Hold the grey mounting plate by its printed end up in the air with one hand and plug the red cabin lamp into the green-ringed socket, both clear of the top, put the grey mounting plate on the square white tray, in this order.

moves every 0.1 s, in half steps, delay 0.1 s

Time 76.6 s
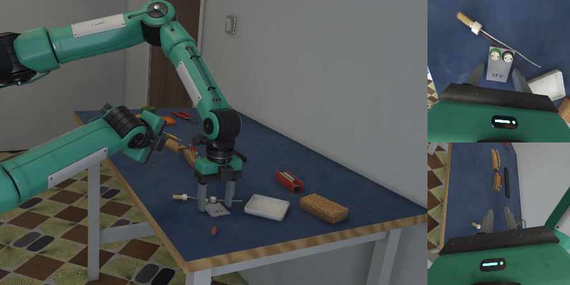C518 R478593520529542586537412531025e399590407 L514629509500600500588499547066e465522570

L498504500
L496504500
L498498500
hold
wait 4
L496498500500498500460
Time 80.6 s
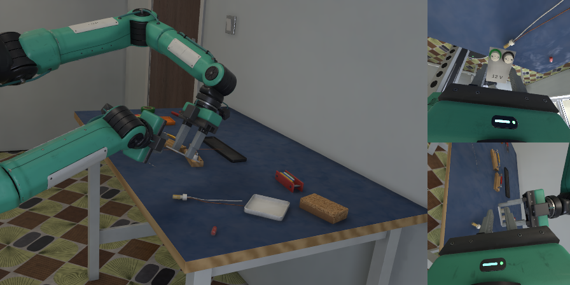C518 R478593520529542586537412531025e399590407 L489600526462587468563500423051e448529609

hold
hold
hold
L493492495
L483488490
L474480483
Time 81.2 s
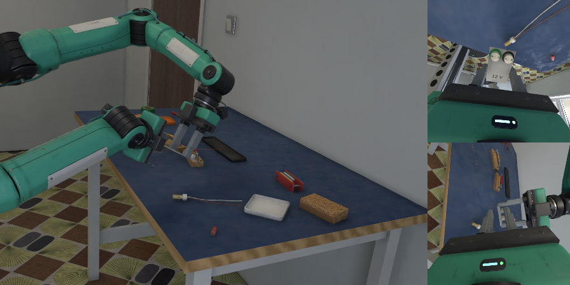C518 R478593520529542586537412531025e399590407 L487600525461586468564500423051e447528609

L464474478502500500500
L463470474
L463472472
L472480479
L482486486
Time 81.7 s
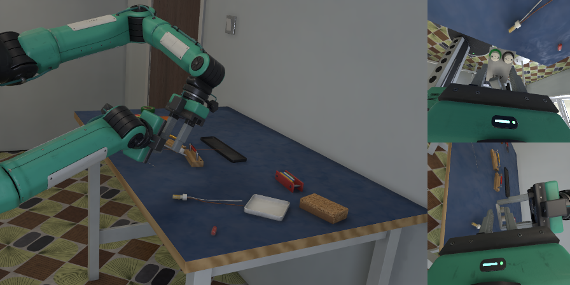C518 R478593520529542586537412531025e399590407 L480594519461587469564501423051e446526610

L489490493
hold
hold
hold
R496498500500500500474
hold
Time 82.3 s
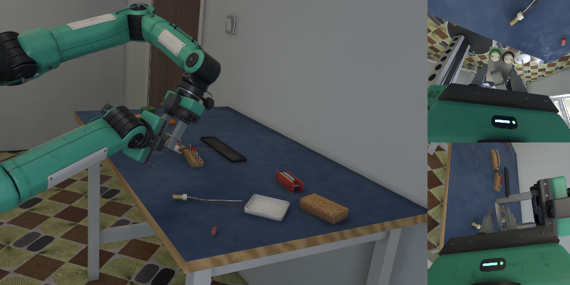C518 R478593520529542586537412531025e399590407 L477592518461587469564501423051e446525609

hold
R498498498
hold
hold
L496498500500500500517
hold
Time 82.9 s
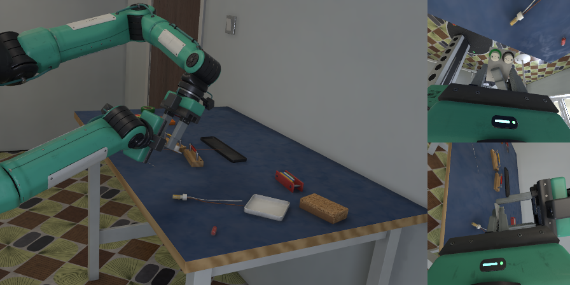C518 R478593520529542586537412531002e399590407 L478592518461587469564501423053e446525609

hold
hold
L500494502
L504486504
L513474512
L526464521
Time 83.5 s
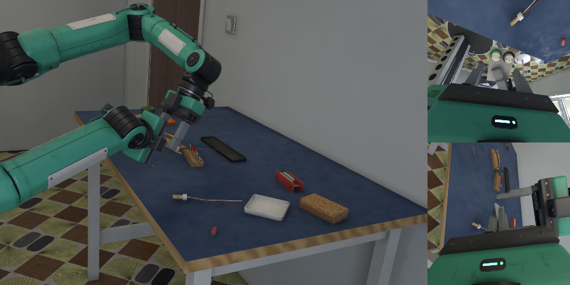C518 R478593520529542586537412531002e399590407 L478591518461587469564501423068e446525610

R496498500498500498500 L535462526504494500500
R496498500496498496500 L544472523510482503500
R493498495491496489500 L539484511517466506500
R489500491482492480500 L529494491523452509500
R484500486471488470500 L519496478529442511500
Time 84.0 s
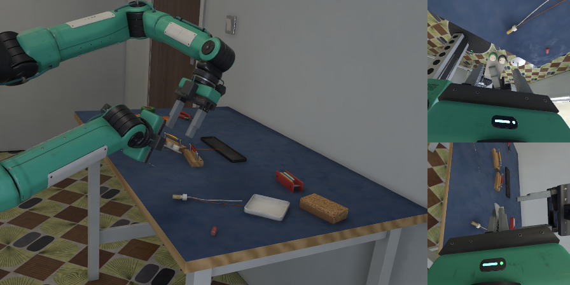C518 R478593520529544585534412534002e399589407 L488585523463588469573507432068e446522608

R482500484462484463500 L515496472531438514500
R480502484458482459500 L514496469531436512500
R480502484456480459500 L514496467529434511500
R480502482456478463500 L514496469527434509500
R480500482456476465500 L514496469527434509500
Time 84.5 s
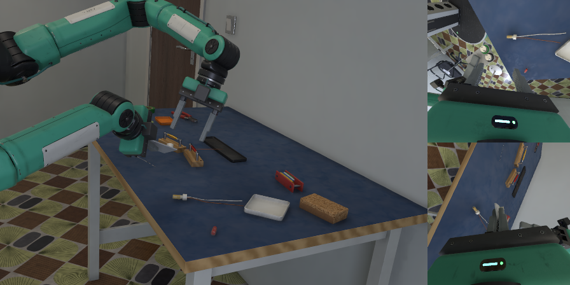C518 R474594516535560572499423564002e401577401 L493584516469591474595528486068e449512598

R478502481456474467500 L514496469525432509500
R478502481453472468500 L514496467525432507500e512472449
R480500482453470470500 L514496469523432507500e517494462
R480500484453468472500 L514496469523432507500e518502466
R480500482454468477500 L515498472521430507500e516500464
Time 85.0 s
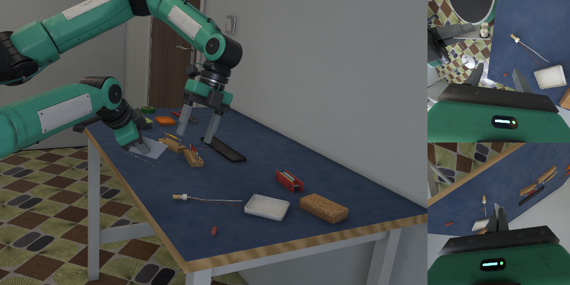C518 R470595511539575554462460583002e404561400 L497584508476595480581531549068e451504587

R480500482456470479500 L514496467521430507500e515498461
R484500484464476484500 L512496467520430504500e516504466
R487498488475482489500 L514496469520430504500e518506468
R491498495487490494500 L516496470518430502500e516506468
R494498497 L514496469518430502500e516508468
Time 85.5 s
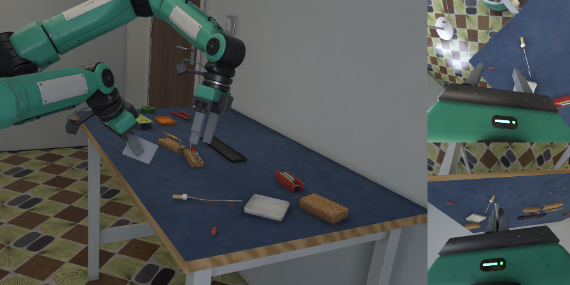C518 R466595507542583536438498578002e405549402 L502584500482597485533520592068e455504578

L514496469516428502500e512502463
R498496498500500500500 L514496469514428500500e512502463
R498498500 L514494467514428500500e511498459
L514494469512428499500e513504461
L512496469512428497500e514510463
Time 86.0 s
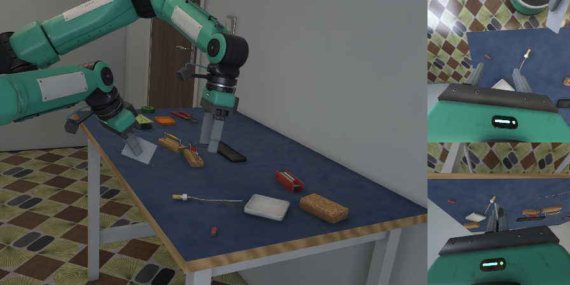C518 R466595506542584535437500577002e405548402 L506583492489599491470506595068e458504569

L514498469512428497500e512510463
L514496467511428495500e513508461
L514496469509428495500e511506461
L511494471509430495500e508508463
L511496473507434495500e514520467
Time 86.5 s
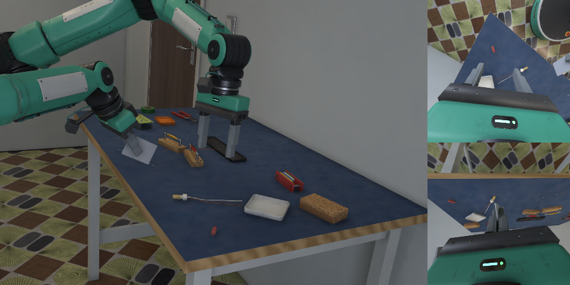C518 R466596506542584535437500577002e405548402 L511583484496600496418499557068e460505560

L509498477505446495500e519530476
L506498485504462496500e516528486
L503496492502478498500e511520489
hold
hold
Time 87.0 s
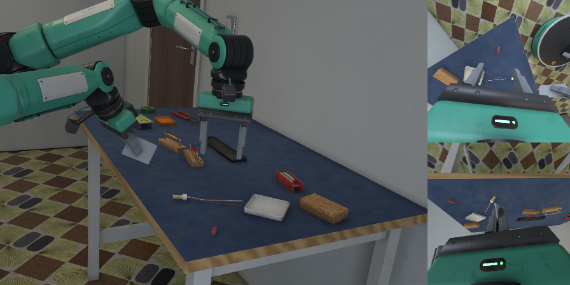C518 R466596506542584535437500577002e405548402 L513583479500600500402500518068e463509556

hold
L496500500
L496502498
R498496500e500508500 L496508500e503514494
Re500512500 L498512500e503522494
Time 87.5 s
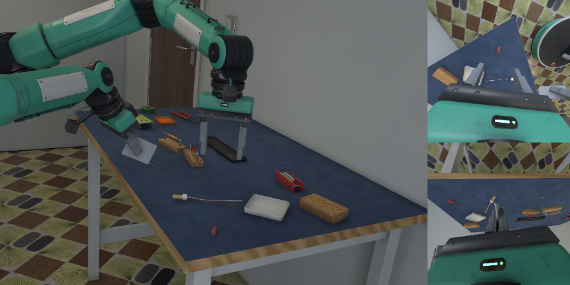C518 R466596506542584535437500577002e405548402 L513583479500600500402500517068e463509556

R496496500e500514500 L498518500e503528494
Re500514500 L498522500e503530494
Re500516500 L496528500e503534494
Re500518502 L496530500e503538494
Re500520502 L496534500e503542494
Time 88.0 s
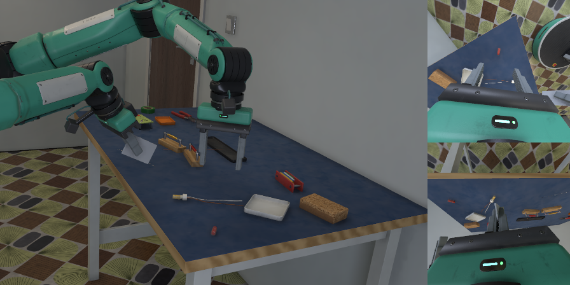C518 R466595506542584535437500577002e405551402 L513590479500600500402500517068e463515556

Re500520502 L498536500e503544494
Re500520502 L498538500e503544494
Re500522502 L498540500e503544494
Re498522504 L496544500e503546494
Re498522504 L496544500e503548494
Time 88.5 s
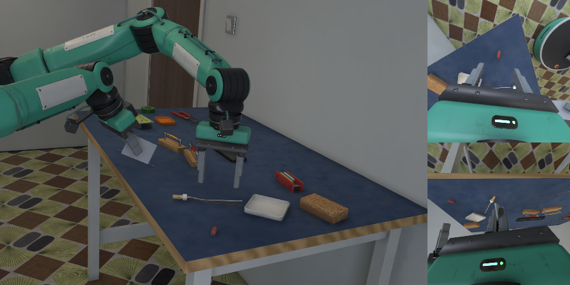C518 R465595506542584535437500577002e405555403 L513600479500600500402500517068e463526556

Re498524504 L496542500e503548494
Re498524504 L498540500e503548494
Re498526504 L498540500e503548494
R498498500e497526506 L498538500e503548494
Re497526506 L496534498e501546494
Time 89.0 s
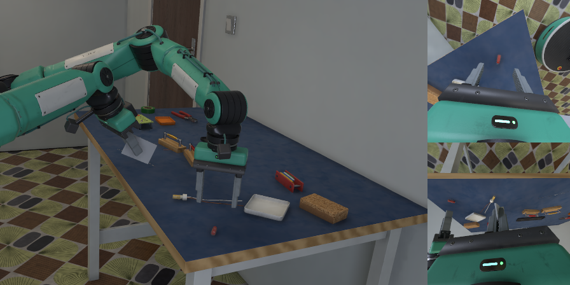C518 R465595507542584535436500577002e404561404 L513612479500600500402500517068e463537556

Re497524506 L496530498e501542494
Re498520504 L498528500e502538496
R498498498e500516504 L498524500e502530496
Re500516502 L498520500e502526496
R496500500 L496514500e503520494
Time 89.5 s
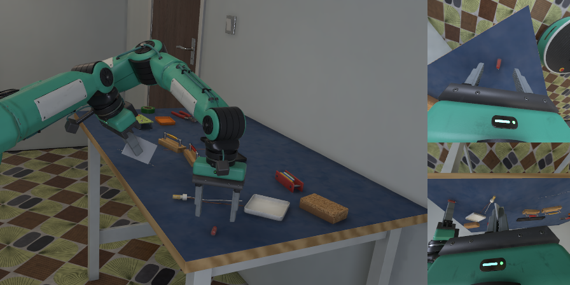C518 R466595506542584535437500577002e403565405 L513620479500600500402500517068e463547556

R496500500 L496510500e502516496
hold
L498500500
hold
hold
L498506500500500500460
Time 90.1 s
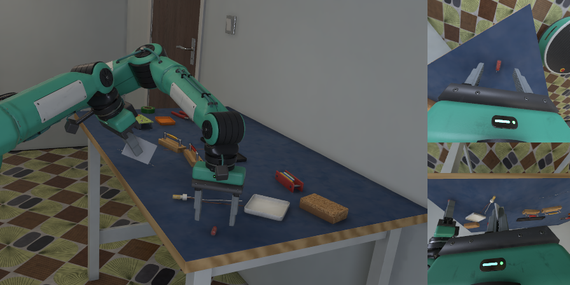C518 R466595506542584535437500577002e403567405 L513622479500600500402500517068e463549556

L498516500
L498526500
L498530500
L498524500
L498514500
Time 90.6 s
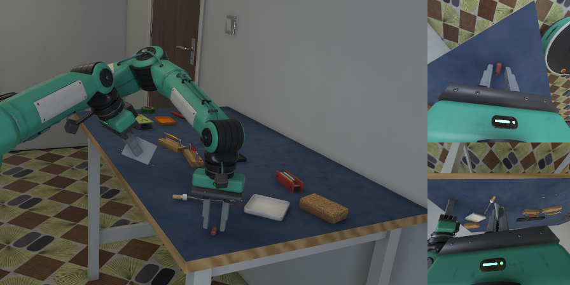C518 R466596506542584535437500577002e403567405 L513627479500600500402500517028e464551556

hold
L496500500
hold
hold
L498498500500498500472
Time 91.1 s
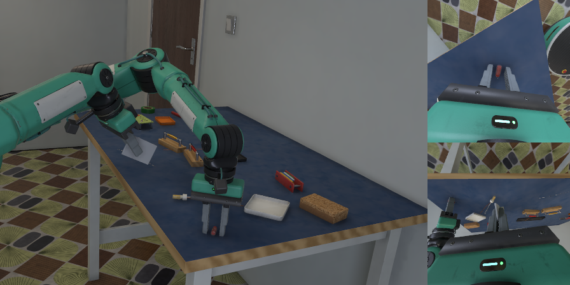C518 R466596506542584535437500577002e403567405 L513630479500600500402500517028e464552556

hold
hold
hold
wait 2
L498482500500502500500
L496466504500506500500
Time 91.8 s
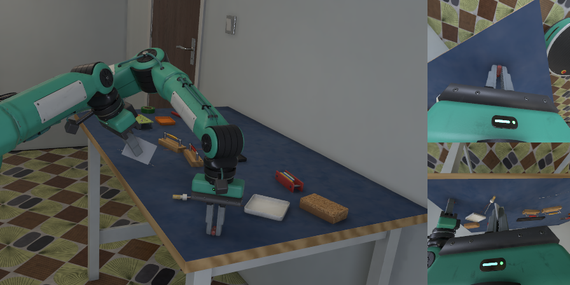C518 R466596506542584535437500577002e403567405 L513630479500600500401500517011e464552556

L492446513498518502500
L487436529494532503500
L480440548491550507500
L477450560489564509500
L476462568487572509500e491526579
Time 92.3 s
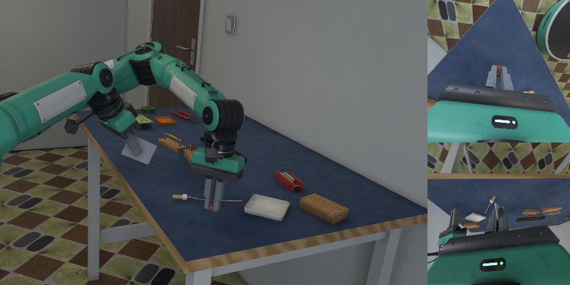C518 R465595507542584535437500577002e403567405 L511616487496600495410499544011e462549564

L473470573485574506500
L471476577483574506500e483522577
L471476577481574506500e475514574
L471478577479574504500e476518570
R500498500 L473480577478574501500e472516567
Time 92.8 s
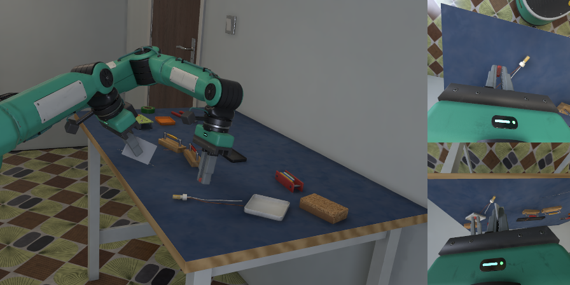C518 R466596506542584535437500577002e403567405 L504609506485598486457506590011e457554586

R509498509 L473478577476572499500e472520563
R522498521 L471476577474572499500e475532561
R542498537 L471478577474572499500
R557498549 L473478577472570497500
R551498544 L473478577470570495500e468526551
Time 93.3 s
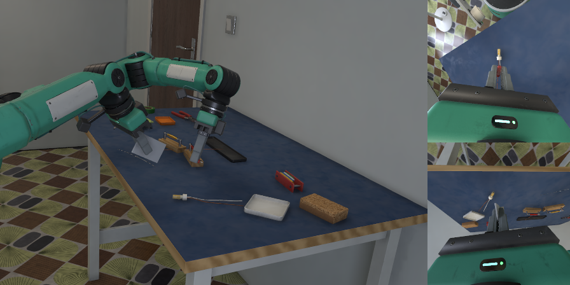C518 R472596512541584535436499577002e405567411 L498604527473594477520529594011e449561605

R535496530 L471478573469568492500
R515494512 L467478557471562493500
L465480538476550495500
L463482506484534496500
L462486477492518499500
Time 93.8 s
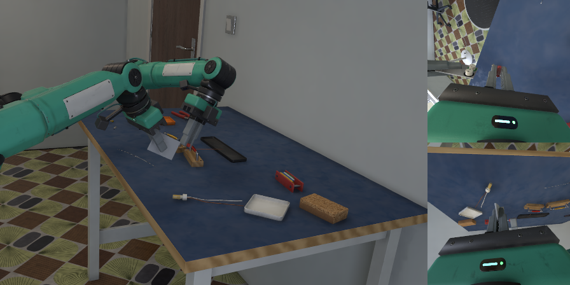C518 R479595517542584535437500577002e407568421 L490599542464588470565547560011e441569617

L467490468496508500500
L479494475
L487496486
hold
hold
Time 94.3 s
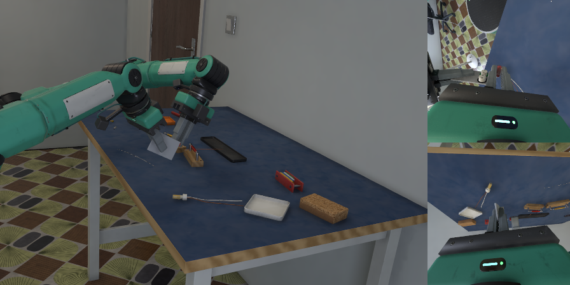C518 R479595518542584535437500577002e407568421 L484598536463588470568548555011e440569617

hold
L498498500
L496498500
L489500495
L479502488
L466506478
L457510471500498498500
L463508474
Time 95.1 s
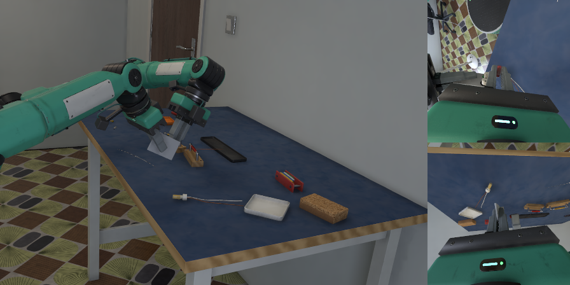C518 R479595517542584535437500577002e407568421 L481599534463588470568548556011e440569618

L476504479
L488502484
L495502491
hold
hold
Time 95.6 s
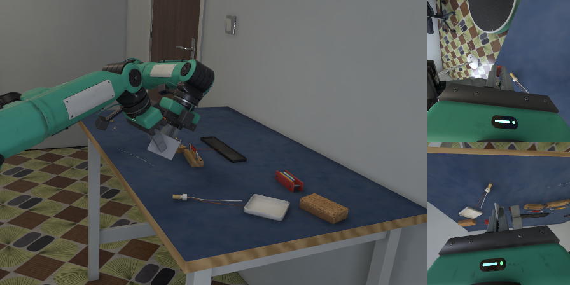C518 R479595517542584535437500577002e407568421 L476601529464588470568547556011e440569618

hold
L498496498
L498496496
L499496494
L501496494
L501496494
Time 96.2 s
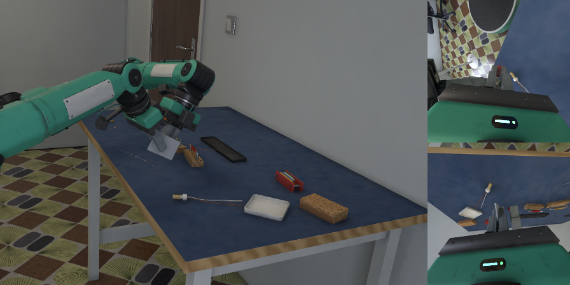C518 R479595518542584535437500577002e407568421 L476601529464588470568547556011e440569618

L501498492
L503498492500500500500
L503498492
L503498492
L503498492
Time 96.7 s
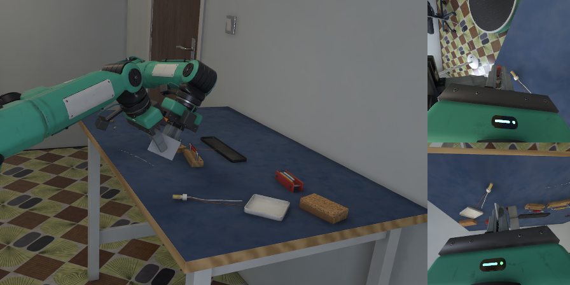C518 R479595517542584534437500578002e407568421 L477601527463588470568547556011e441567616

R493498505 L505496493e509504493
L505496491
L505498491
L505498489
L505496489
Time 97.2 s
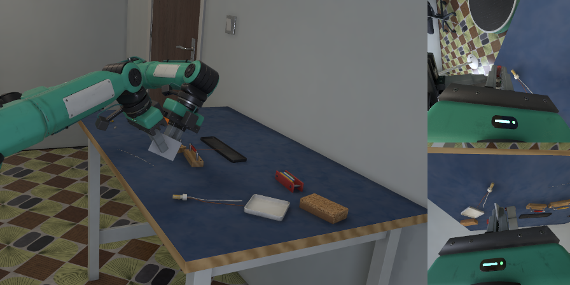C518 R480595516543584533438501578002e407567421 L478601526463588471568547556011e442567615

L505496491
L505496489
L505498489
R496498502500500500500 L496498502
L496496504498498498500
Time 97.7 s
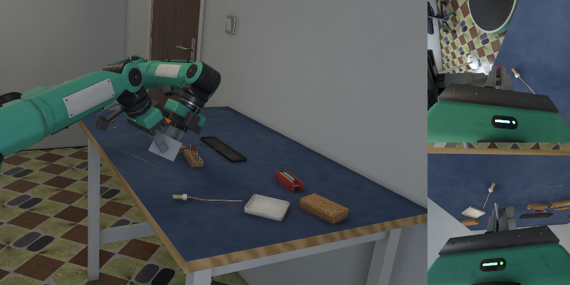C518 R480595516544584532439502579002e407567421 L479601525462588471568547556011e443566613

L496496502
hold
hold
hold
L496496502
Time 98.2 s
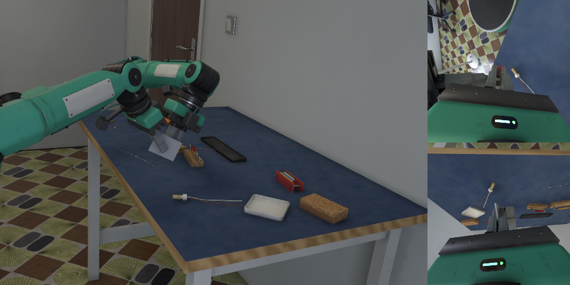C518 R480595516544584532438502579002e407567421 L479601525463588471568547556011e443567614

hold
L496496502
R498498498 L496498504
hold
L496498502
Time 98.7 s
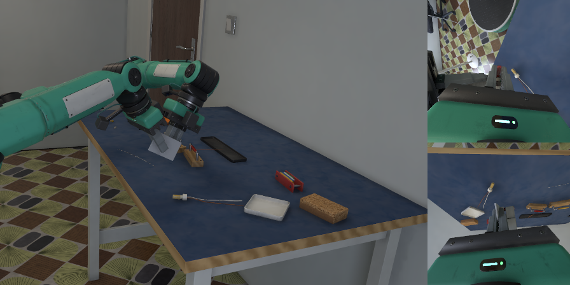C518 R480595517543584533438501578002e407567421 L478601526464588470568547556011e442567615

hold
hold
L496496500500500500519
hold
hold
hold
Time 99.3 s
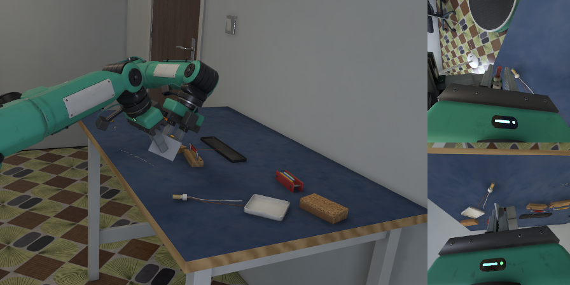C518 R480595516543584533438501579002e407567421 L478601526464588470568547556030e442567615

L500494502
L502488504
L507472509
L516450514
R496496500502500500500 L524434519496508498500
